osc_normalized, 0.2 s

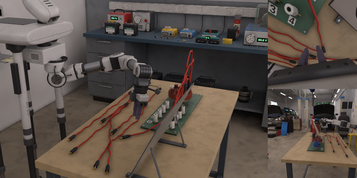R 782 -109 908, -11 -10 -99, 70 -72 -1, 27. Base. Camera 1331 -1377 1566, -38 86 -35, 91 41 0

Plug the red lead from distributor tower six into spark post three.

[-0.015, -0.177, -0.064, -0.152, 0.145, 0.087, 0.51, 0.000, 0.000, 0.000]
